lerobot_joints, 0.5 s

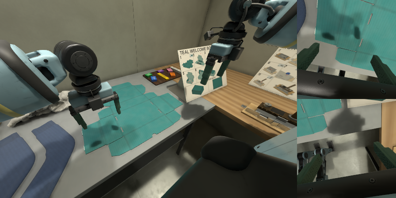R joints 41 107 18 110 -65 106 -154, 376 -465 1016, 0 0 -100, 0 -100 0, 110. L joints 135 4 -85 79 99 -97 76, 514 -45 917, 0 0 -100, 0 -100 0, 110. Torso joints 286. Base. Head -34 39. Camera 221 -48 1197, 64 -44 -63, -56 -83 0
{"right_j1.pos": 40.8, "right_j2.pos": 106.9, "right_j3.pos": 17.9, "right_j4.pos": 110.4, "right_j5.pos": -64.8, "right_j6.pos": 105.7, "right_j7.pos": -154.3, "right_grip.pos": 100, "left_j1.pos": 134.6, "left_j2.pos": 3.7, "left_j3.pos": -84.9, "left_j4.pos": 78.8, "left_j5.pos": 98.8, "left_j6.pos": -97.5, "left_j7.pos": 76.3, "left_grip.pos": 100, "t1.pos": 285.7, "forward.pos": 0.0, "left.pos": 0.0, "turn_left.pos": 0.0, "pan.pos": -34.3, "tilt.pos": 39.0}

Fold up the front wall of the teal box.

{"right_j1.pos": 41.0, "right_j2.pos": 106.8, "right_j3.pos": 17.9, "right_j4.pos": 110.4, "right_j5.pos": -64.9, "right_j6.pos": 105.8, "right_j7.pos": -154.3, "right_grip.pos": 100, "left_j1.pos": 134.6, "left_j2.pos": 3.6, "left_j3.pos": -84.9, "left_j4.pos": 78.9, "left_j5.pos": 98.8, "left_j6.pos": -97.5, "left_j7.pos": 76.3, "left_grip.pos": 100, "t1.pos": 285.7, "forward.pos": 8.4, "left.pos": 15.7, "turn_left.pos": -13.6, "pan.pos": -34.3, "tilt.pos": 39.0}
